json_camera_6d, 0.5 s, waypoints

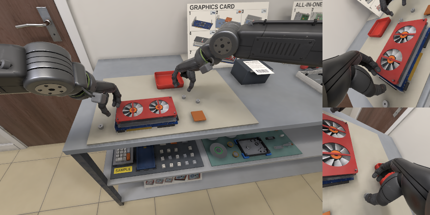R 78 -77 507, 0 71 70, -78 -43 44, 38, tips 12 14 105, 20 64 106, 5 65 105, -8 34 55, -18 33 50. L -149 3 424, -1 72 70, -31 66 -69, 28, tips 12 -19 104, 19 -60 105, 6 -60 105, -8 -33 55, -18 -33 50. Base. Camera 386, 0 -71 -71
{"right": {"position": [0.078, -0.077, 0.507], "rotation": [-0.620, 0.553, -0.557, -0.785, -0.435, 0.441], "gripper": 0.038, "thumb": [0.012, 0.014, 0.105], "index": [0.020, 0.064, 0.106], "middle": [0.005, 0.065, 0.105], "ring": [-0.008, 0.034, 0.055], "little": [-0.018, 0.033, 0.050]}, "left": {"position": [-0.149, 0.003, 0.424], "rotation": [0.951, 0.221, -0.215, -0.308, 0.660, -0.685], "gripper": 0.028, "thumb": [0.012, -0.019, 0.104], "index": [0.019, -0.060, 0.105], "middle": [0.006, -0.060, 0.105], "ring": [-0.008, -0.033, 0.055], "little": [-0.018, -0.033, 0.050]}, "base": [0.000, 0.000, 0.000]}

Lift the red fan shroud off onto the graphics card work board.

{"right": {"position": [0.040, -0.040, 0.467], "rotation": [-0.959, 0.198, -0.202, -0.283, -0.677, 0.679], "gripper": 0.038, "thumb": [0.012, 0.014, 0.105], "index": [0.020, 0.065, 0.106], "middle": [0.005, 0.065, 0.105], "ring": [-0.008, 0.034, 0.055], "little": [-0.018, 0.033, 0.050]}, "left": {"position": [-0.070, -0.018, 0.443], "rotation": [0.360, 0.657, -0.663, -0.933, 0.254, -0.255], "gripper": 0.028, "thumb": [0.012, -0.019, 0.104], "index": [0.019, -0.060, 0.105], "middle": [0.006, -0.060, 0.105], "ring": [-0.009, -0.033, 0.055], "little": [-0.018, -0.033, 0.050]}, "base": [0.000, 0.000, 0.000]}
